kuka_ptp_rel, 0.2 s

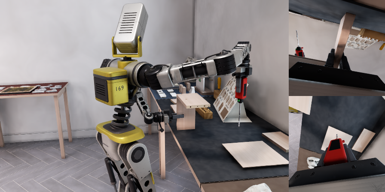R joints 116 60 -107 83 -79 98 -72, 469 -386 1120, -1 -1 -100, 100 7 -1, 42. L joints 58 23 -125 102 -58 -75 -56, 418 -15 896, 85 -53 2, 53 85 1, 16. Torso joints 464. Base. Camera -685 -1105 1432, 58 77 -25, 80 -61 -3

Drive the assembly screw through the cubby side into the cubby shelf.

R: PTP_REL {A1 0.54, A2 -0.40, A3 0.27, A4 -0.26, A5 0.32, A6 0.77, A7 1.70}
R: GRIP(32.0)
L: GRIP(0.0)
